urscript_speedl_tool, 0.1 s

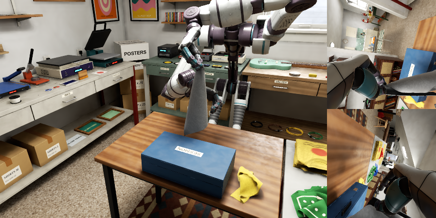R 206 465 997, -16 35 -92, 99 0 -17, 30, tips 21 33 153, 30 83 154, 6 83 154. L 146 235 952, 46 74 -49, 74 -1 68, 0, tips 21 -48 154, 30 -63 155, 6 -62 155. Base. Camera 1456, -1 42 91, 100 2 0

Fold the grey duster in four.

speedl(in_tool([-0.004, 0.002, 0.031, 0.00, 0.00, 0.00]), a=5) # right
rq_move(190) # right
set_thumb([0.000, 0.000, 0.000]) # right
set_index([0.000, 0.000, 0.000]) # right
set_middle([0.000, 0.000, 0.000]) # right
speedl(in_tool([0.000, 0.000, 0.000, 0.00, 0.00, 0.00]), a=5) # left
rq_move(255) # left
set_thumb([0.000, 0.000, 0.000]) # left
set_index([0.000, 0.000, 0.000]) # left
set_middle([0.000, 0.000, 0.000]) # left
set_base([0.000, 0.000, 0.00])
